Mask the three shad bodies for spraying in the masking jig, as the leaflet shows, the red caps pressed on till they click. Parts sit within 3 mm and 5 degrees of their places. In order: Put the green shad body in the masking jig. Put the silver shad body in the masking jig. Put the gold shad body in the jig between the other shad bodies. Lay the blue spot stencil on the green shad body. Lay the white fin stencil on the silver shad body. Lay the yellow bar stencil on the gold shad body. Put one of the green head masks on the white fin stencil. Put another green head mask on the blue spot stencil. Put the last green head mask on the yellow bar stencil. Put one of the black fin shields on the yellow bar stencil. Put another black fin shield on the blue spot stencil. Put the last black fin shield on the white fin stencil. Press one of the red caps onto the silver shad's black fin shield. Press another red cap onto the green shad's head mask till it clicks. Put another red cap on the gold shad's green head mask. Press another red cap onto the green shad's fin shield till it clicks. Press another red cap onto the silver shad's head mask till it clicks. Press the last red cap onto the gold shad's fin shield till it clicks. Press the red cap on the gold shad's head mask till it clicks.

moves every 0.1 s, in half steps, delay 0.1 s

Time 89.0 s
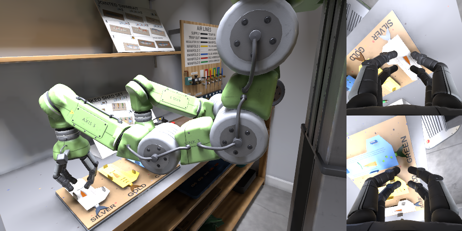C516 R469585411500600500555500417015t518484646i518516647m482515646r482485647e540546427 L421585381501600500402501480029t518522646i518478647m482478647r482522647e490548358

B501490493
B501475482
B502461472
B502456467
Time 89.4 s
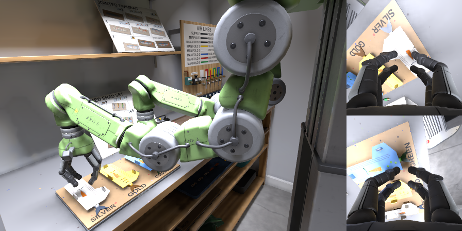C516 R471585418501600501552500415015t518484646i518516647m482515646r482485647e543546432 L422585390501600501401501483029t518522646i518478647m482478647r482522647e491548364

B502459470
B501472480
hold
B500499498
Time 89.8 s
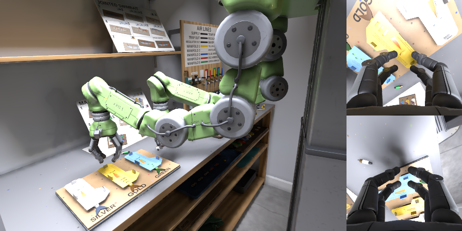C516 R482585443500600498546499411015t518484646i518516647m482515646r482485647e553546448 L431584418500600498400500490029t518522646i518478647m482478647r482522647e496548385

hold
B500499498
B500497497
B501494496
